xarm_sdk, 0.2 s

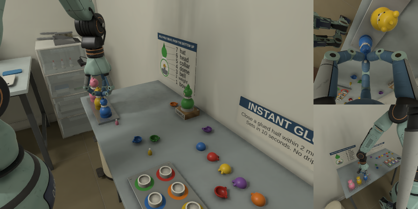R 274 240 902, 0 0 -100, 100 1 0, 7, tips 0 -12 133, 10 6 132, -10 6 133. Base. Camera 145 -501 1239, 38 79 -47, 89 -45 -4
arm.set_servo_cartesian([274.1, 240.1, 902.0, -179.7, 0.2, 90.4])
arm.set_gripper_position(41)
arm.move_thumb(0.0, -11.6, 132.5)
arm.move_index(9.9, 5.7, 132.4)
arm.move_middle(-9.7, 5.7, 132.6)
base.move(0.0, 0.0, 0.0)

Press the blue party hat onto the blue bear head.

arm.set_servo_cartesian([274.1, 240.1, 898.0, -179.8, 0.2, 90.5])
arm.set_gripper_position(0)
arm.move_thumb(0.0, -3.4, 126.2)
arm.move_index(-2.1, -1.2, 122.6)
arm.move_middle(2.3, -1.2, 122.7)
